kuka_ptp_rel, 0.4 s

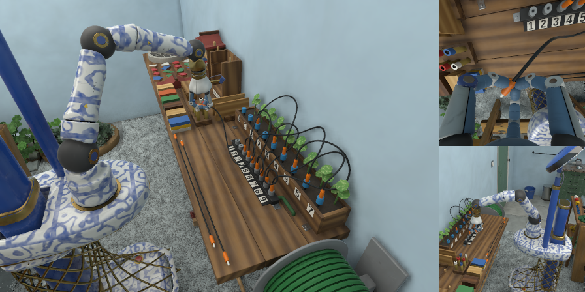R joints -58 33 -45 87 27 65 136, 518 240 199, 7 5 -100, -61 -79 -9, 7, tips 0 -13 131, 9 8 131, -3 9 130. Torso joints 521. Base. Camera 278 -726 750, 24 76 -61, 95 -32 -3

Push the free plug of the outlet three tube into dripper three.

PTP_REL {A1 4.49, A2 -1.85, A3 2.59, A4 -11.97, A5 -3.01, A6 -2.23, A7 -15.92}
GRIP(17.8)
SET_index({index_x -0.9, index_y 0.2, index_z -0.8})
